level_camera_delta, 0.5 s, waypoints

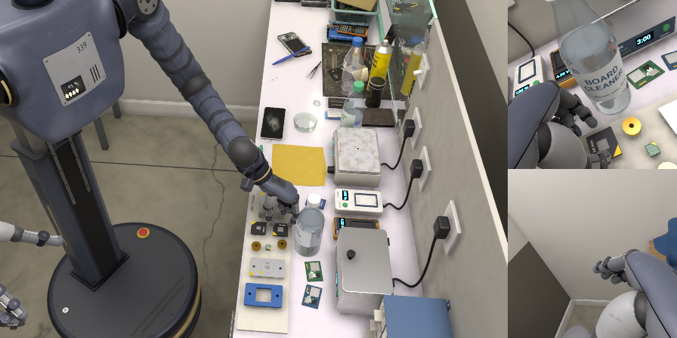R -290 597 350, 83 54 -13, -13 -3 -99, 96, tips 15 -12 123, 21 106 124, 4 106 125, -13 107 122, -28 104 102. L 77 1049 774, -2 97 -25, -100 0 8, 18, tips 15 -24 124, 16 -69 125, 6 -44 74, -10 -40 66, -21 -39 59. Base. Camera 1097, 0 74 68, 100 -1 0

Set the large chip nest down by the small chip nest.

R500500500 L500519500500500500501t500500500i500500500m500500500r500500500l499500501 B500500500
